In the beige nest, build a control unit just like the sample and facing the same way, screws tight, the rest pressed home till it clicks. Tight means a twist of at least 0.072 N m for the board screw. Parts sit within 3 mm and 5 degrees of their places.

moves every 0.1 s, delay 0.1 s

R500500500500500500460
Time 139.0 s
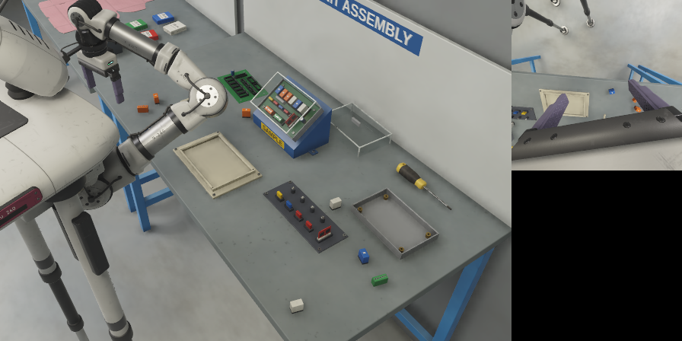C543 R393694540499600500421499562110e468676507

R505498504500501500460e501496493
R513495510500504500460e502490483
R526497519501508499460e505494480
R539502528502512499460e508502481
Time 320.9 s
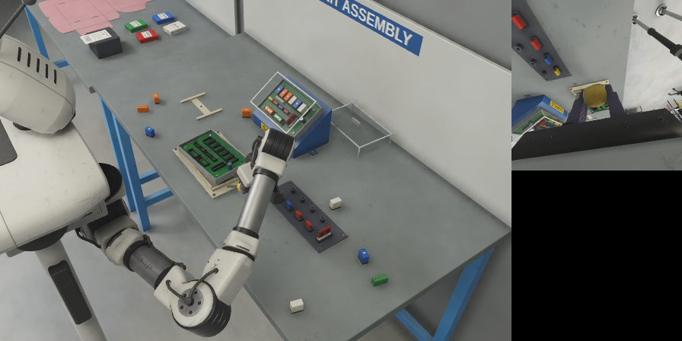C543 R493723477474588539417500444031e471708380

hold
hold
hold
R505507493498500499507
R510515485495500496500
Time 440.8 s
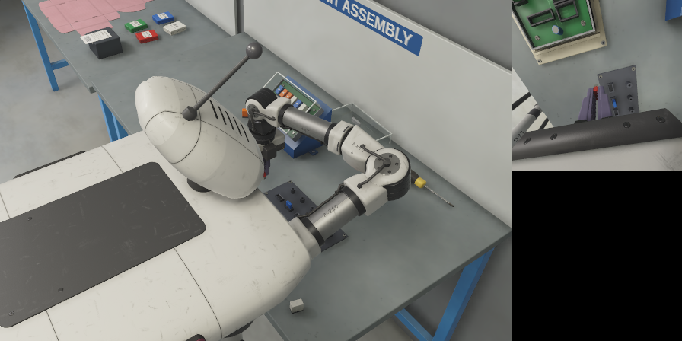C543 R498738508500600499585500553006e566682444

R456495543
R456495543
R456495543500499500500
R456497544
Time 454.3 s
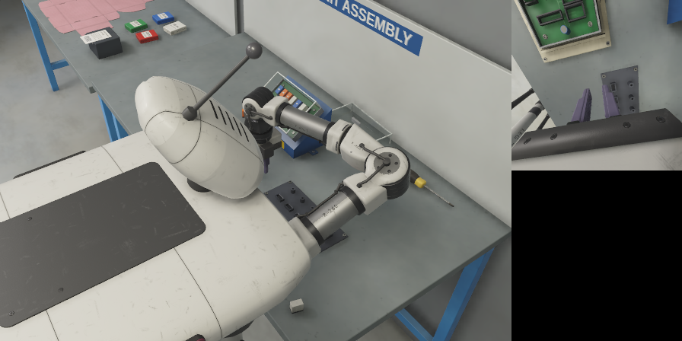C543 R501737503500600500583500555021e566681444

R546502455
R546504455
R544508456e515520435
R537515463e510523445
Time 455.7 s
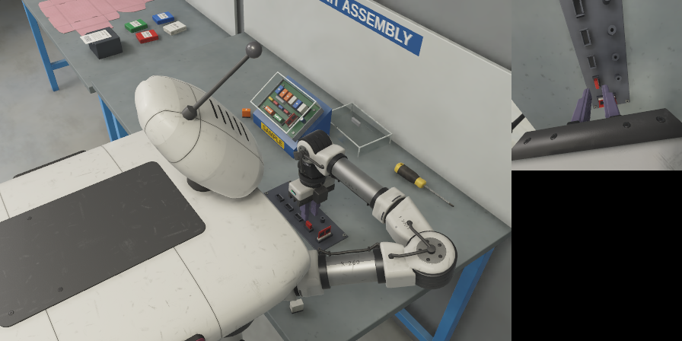C543 R531746474500600500583500555021e579695398

R500523500
R500517499
R499510500
hold
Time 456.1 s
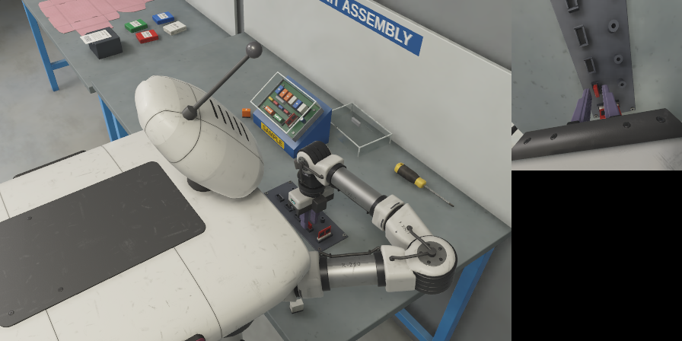C543 R531754474500600500585500553021e580698397

R500501500
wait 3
R500500500500500500479
hold
hold
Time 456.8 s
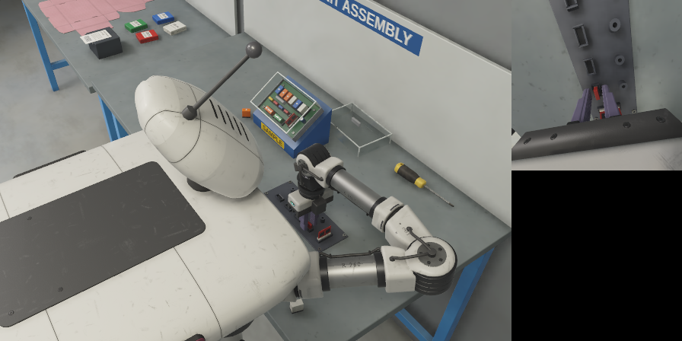C543 R531756474500600500585500553021e580699397

hold
hold
hold
R500494500
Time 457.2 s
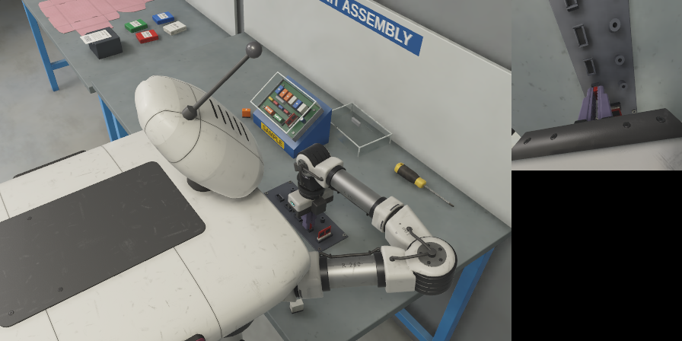C543 R531756474500600500585500553006e580699397

R500485500
R495476506
R485469515
R472470527499499500500
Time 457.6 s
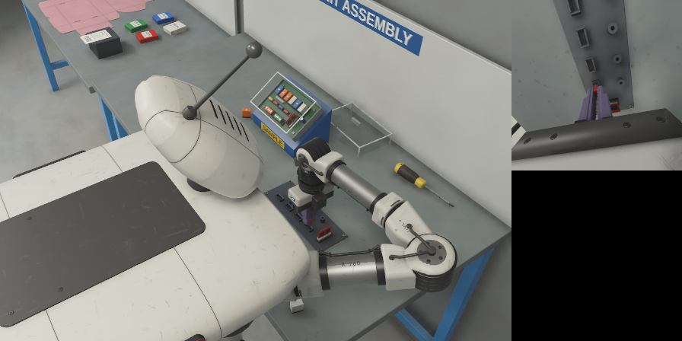C543 R530750475500600501585500553006e580696399

R461478538
R454486544
R451491546
R450493546
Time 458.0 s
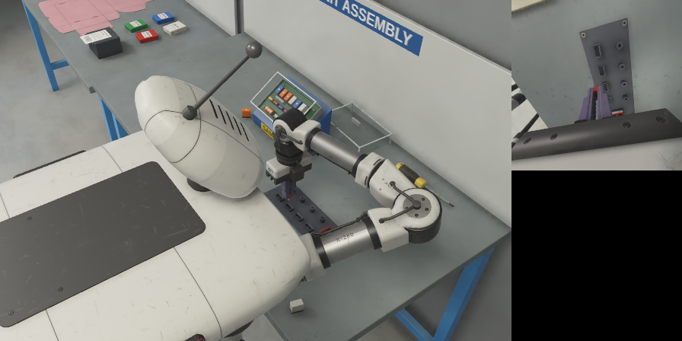C543 R514740489500600499584500554006e575686423

R450494547
R451494547501499501500
R451494547e462499556
R451495547
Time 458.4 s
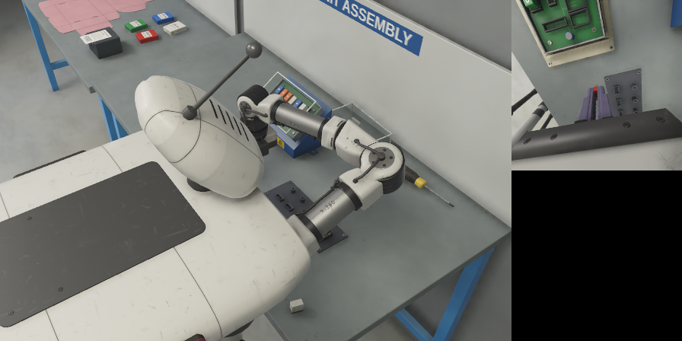C543 R493736509500600499584501554006e562681451

R451497547
R455503544501499500500
R461513538
R473518526
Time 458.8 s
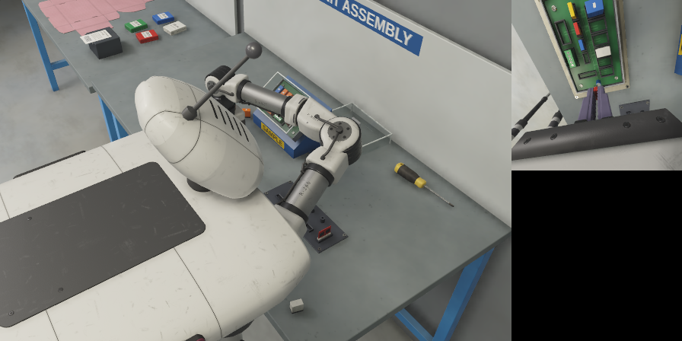C543 R471735528499600499584501555006e542681472

R487516513
R498511504
R501505501
hold
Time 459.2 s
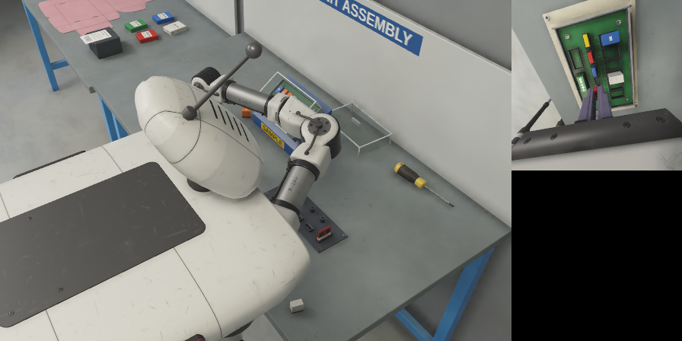C543 R464741535499600500583501555006e535685478

hold
hold
hold
R501510500
R501519500500500499500
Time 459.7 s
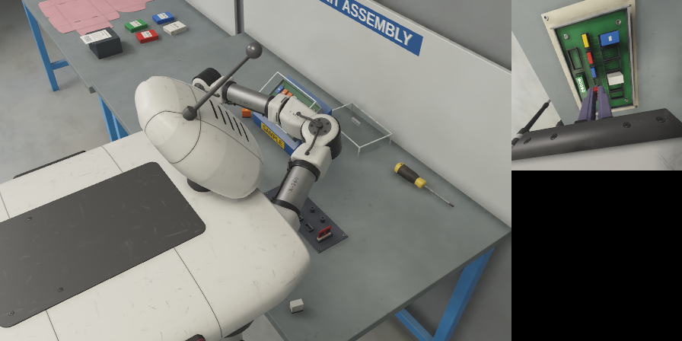C543 R464742535499600500583501555006e535685478

R500518501
R499510500
R500507500
R500507500
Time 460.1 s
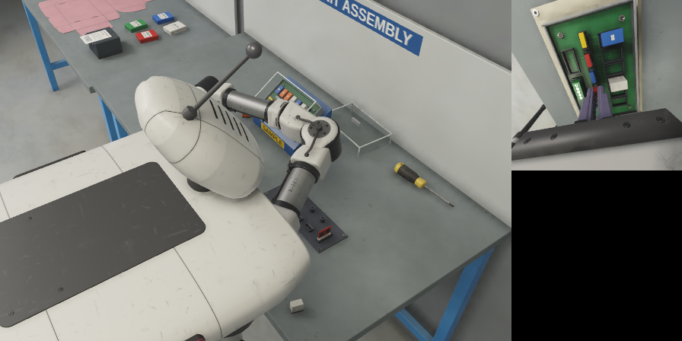C543 R464748535500600500584500555006e535688479

R500507500
R500508500
R500509500
R500510500
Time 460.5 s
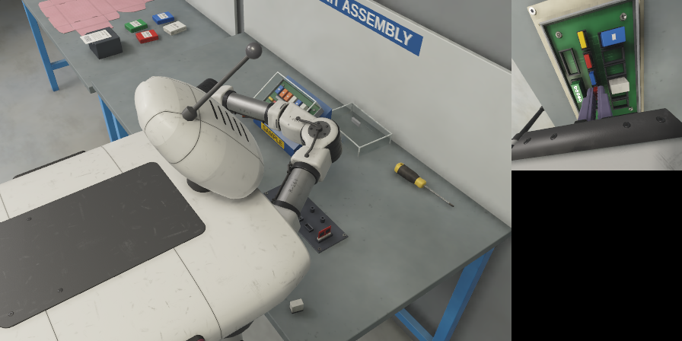C543 R464750536500600500584500555006e535689480

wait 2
R500504500
R500501500500500500514
R500500500500500500506
hold
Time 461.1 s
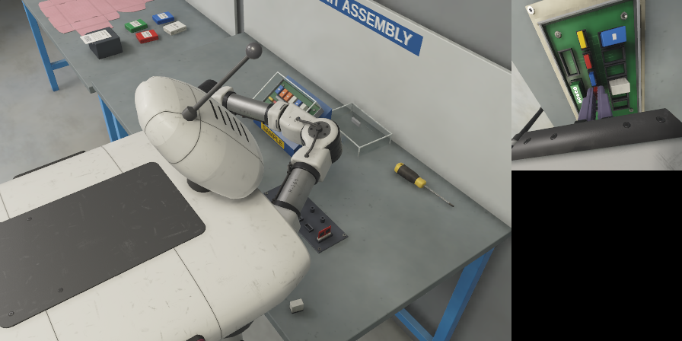C543 R464751536500600500584500555006e535689479

hold
R500499500
R500490500
R502479499500499500500
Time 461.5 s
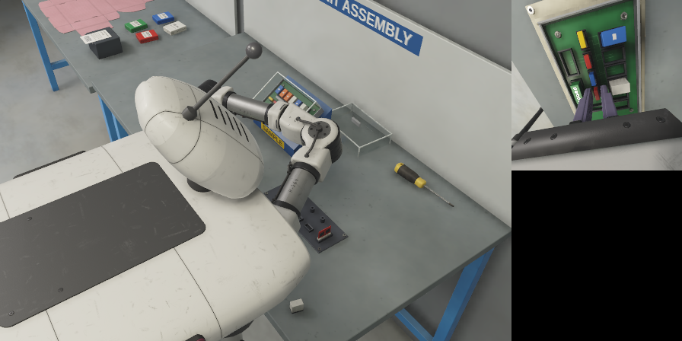C543 R464751536500600500584500555012e535689480

R512471491501491501500
R524469481502483502500
R537476469502477503500
R546486462502474503504
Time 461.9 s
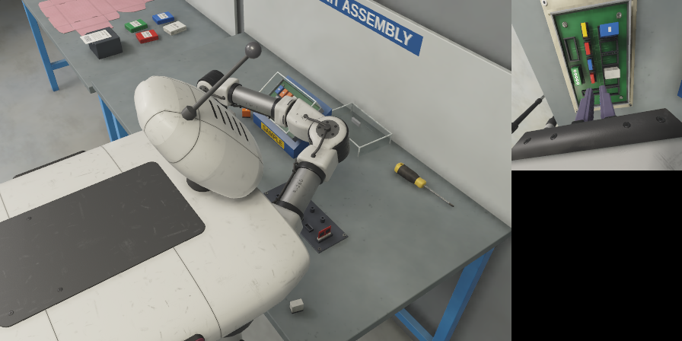C543 R469740532499600502576500565012e541684474

R550494458502473504500
R551497457502472504500e550520447
R551498457501472504500e545526445
R551498456500472504500e539528443
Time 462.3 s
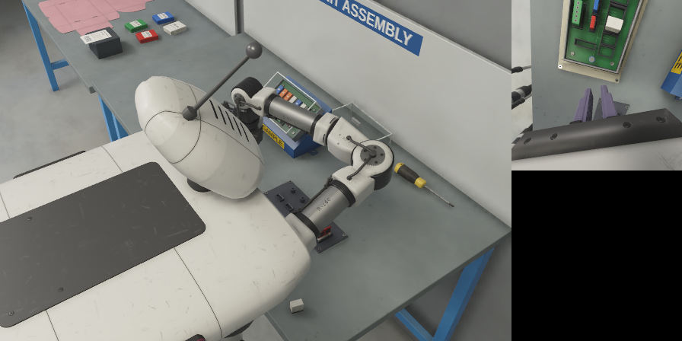C543 R490735515492600504545500590016e563688453

R550499456500472505500
R550499456500472505500
R551499456499472504500e518517440
R552499456498472504500e511501436
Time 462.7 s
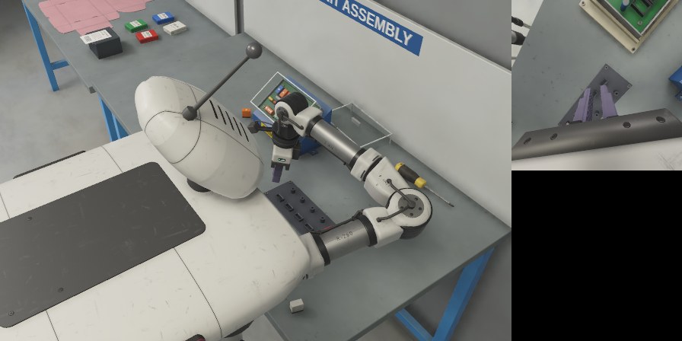C543 R512735496484599501505499600016e578701428

R551500454498472505500e504487431
R550503454497473505500e497479435
R542511459497475504500e494483447
R531518466498479503500e494495462
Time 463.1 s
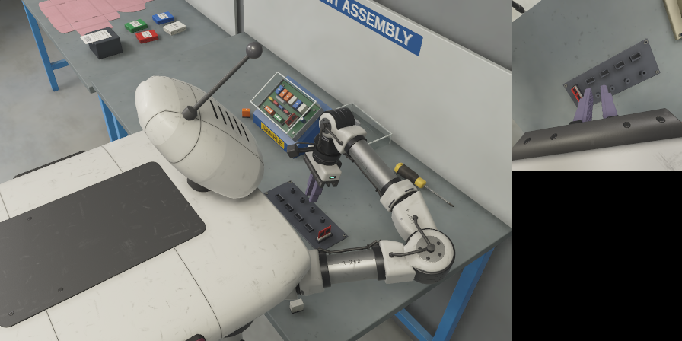C543 R534735477479597492464500593016e580697400

R517517479498487502500e497502480
R506512491499494500500
R501507498
R500503499
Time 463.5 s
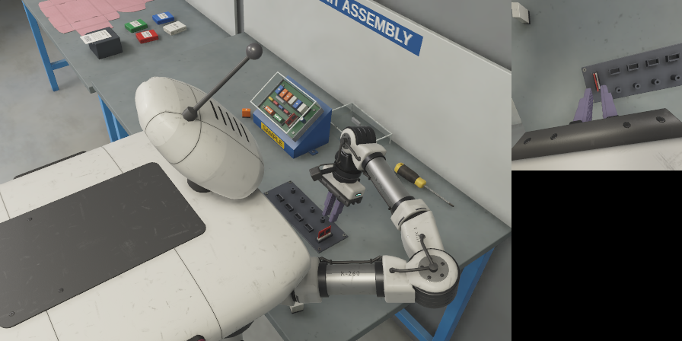C543 R543741467478597486445500584016e579697389

hold
hold
hold
R497511498
R494522496500500501500
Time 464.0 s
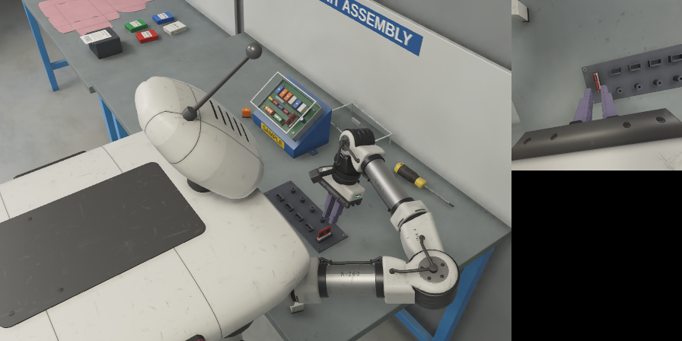C543 R543742467479597486445500584016e579697388

R493526496
R494523496
R497514498
R499506499
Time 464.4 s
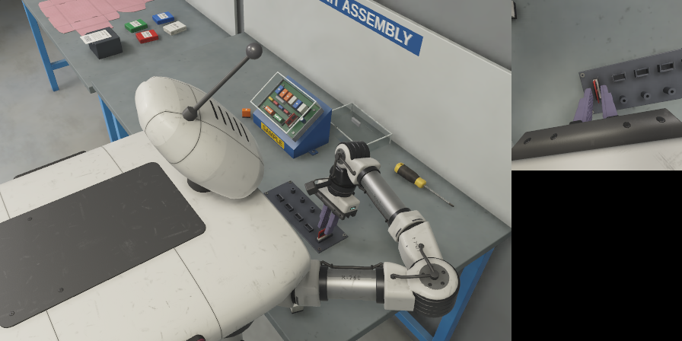C543 R540752465478596486445500584016e579703387

hold
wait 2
R500500500500500500484
hold
hold
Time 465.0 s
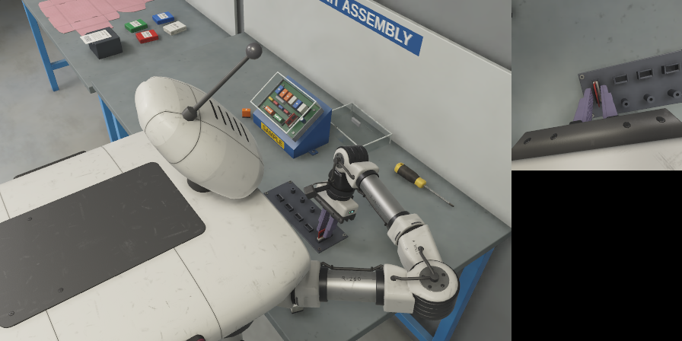C543 R540753465478597486445500584016e579703387

hold
hold
hold
R500495500
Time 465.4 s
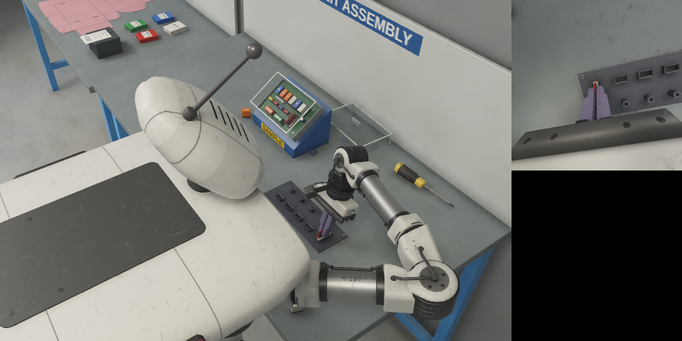C543 R540753465478597486445500584003e579703387

R500485500
R495476505
R486470512
R475472522499500500500
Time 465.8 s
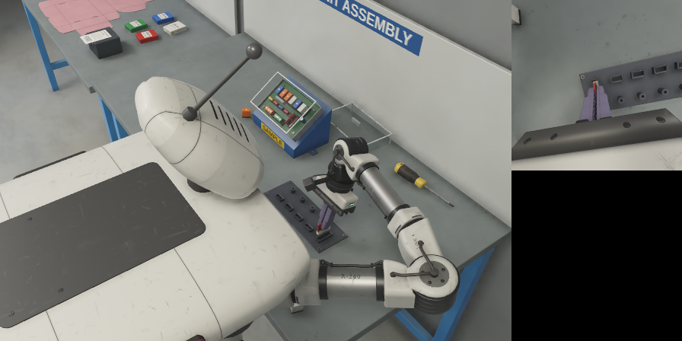C543 R538746466478597486445500584003e579701388

R463479532
R456486539500500500500e497479557
R453491540e493481559
R452494540e489485560
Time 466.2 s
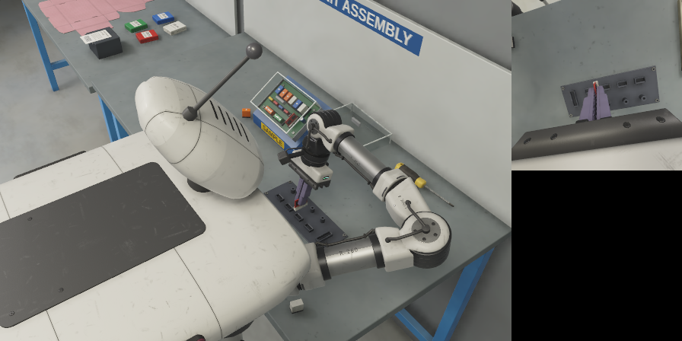C543 R522737480479596485445501584003e579692407

R453495541e485487559
R453496541
R453496541
R453496541
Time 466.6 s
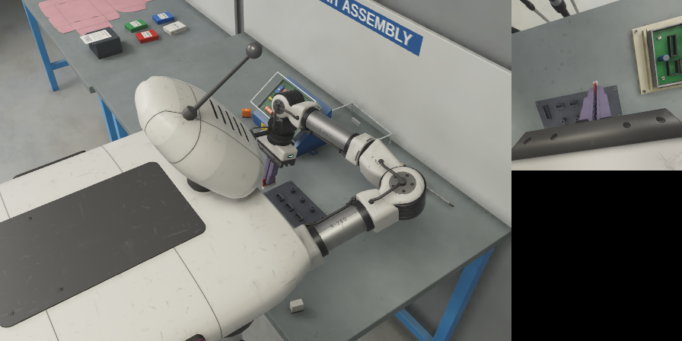C543 R501735498478596485445501584003e572685433

R453495541
R453497541
R453500541
R457507538
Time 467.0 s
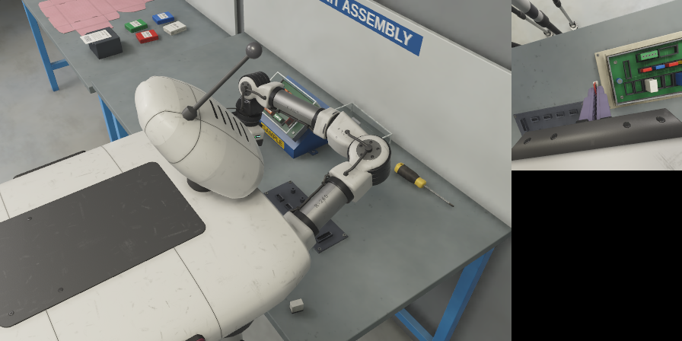C543 R480733515478596484445501584003e559683457

R466515531
R478518520e480505520
R490515509e491503509
R498509503
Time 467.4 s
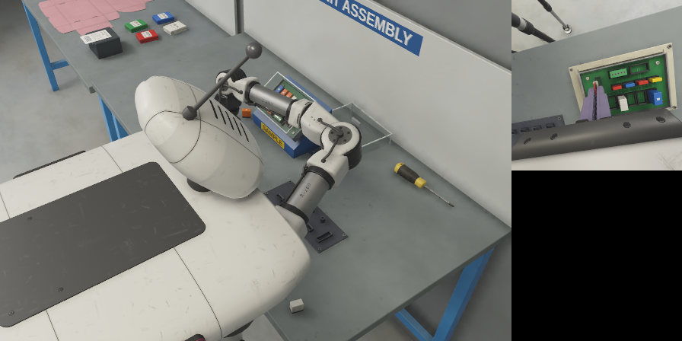C543 R467738526478596485445501584003e545685471

hold
R501502500
hold
hold
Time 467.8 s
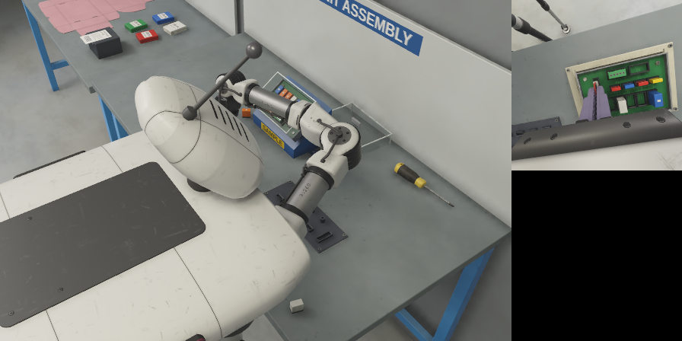C543 R467740526478596485445500584003e545686472

hold
R500510499500500499500
R499518499501499499500
R499516499
R500509500
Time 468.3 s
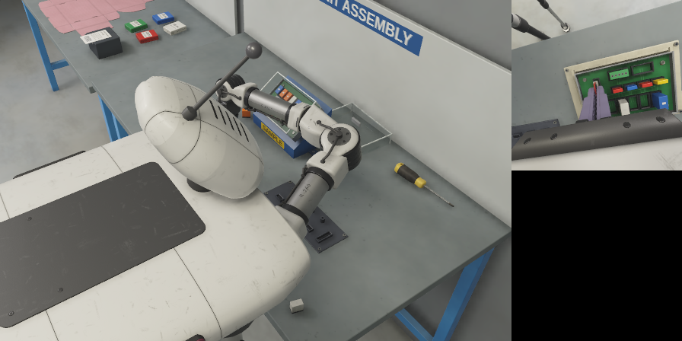C543 R467744526479597486445500583003e545688472

R501507500
R500507500
R500508500
R500509500
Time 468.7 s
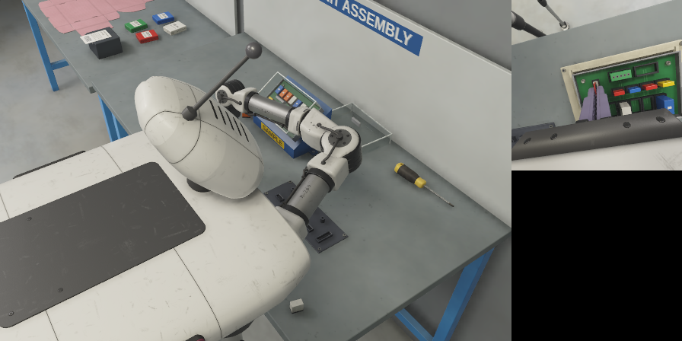C543 R467747526479597486445500583003e546689472

R500510500
R501509500
R501509500
hold
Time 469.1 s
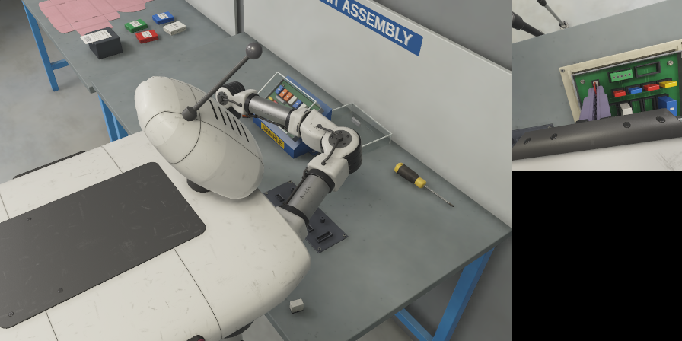C543 R467748526478597486445500583003e546690472

hold
R500505500
R500501500500500499514
R500500500500500499505
R500499500
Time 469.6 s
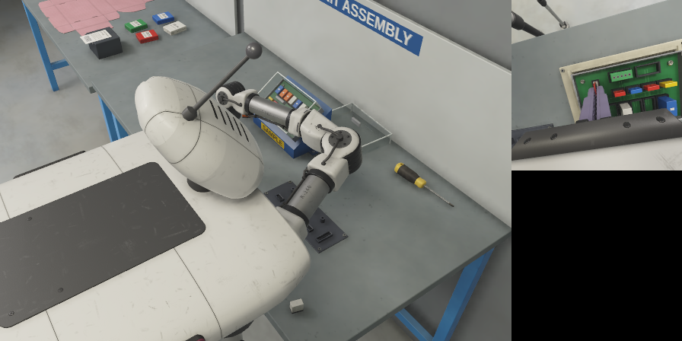C543 R467748526479597486445500583003e546690472

R500493500
R500486500
R500481500
R500481500
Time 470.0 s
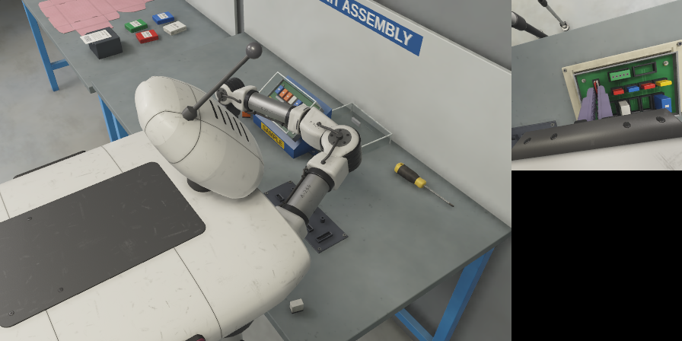C543 R467744526479597486445500583006e546688472

R500486500
R500493501
R500497501
R500499500
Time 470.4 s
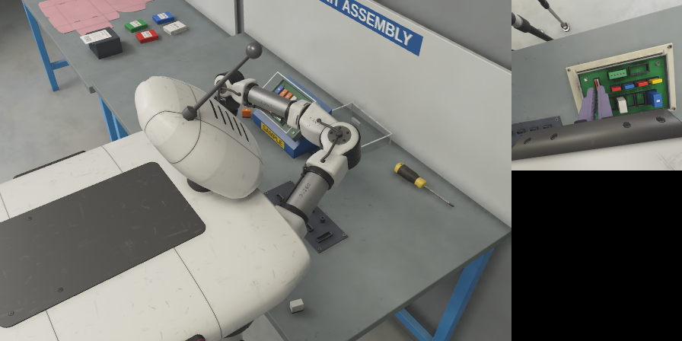C543 R467739526479597486445500583006e545686472

hold
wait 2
B499502500
B498505500
B497509500
